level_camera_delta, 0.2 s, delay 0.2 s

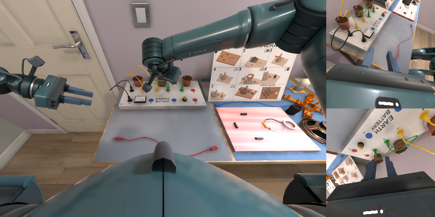R 29 285 417, 26 78 57, -88 -6 48, 26. L -279 280 297, 80 55 24, 29 1 -96, 36. Base. Head 0 49. Camera 440, 0 75 66, 100 0 0

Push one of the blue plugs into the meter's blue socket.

R596494483491530510500 L500500500500500500500
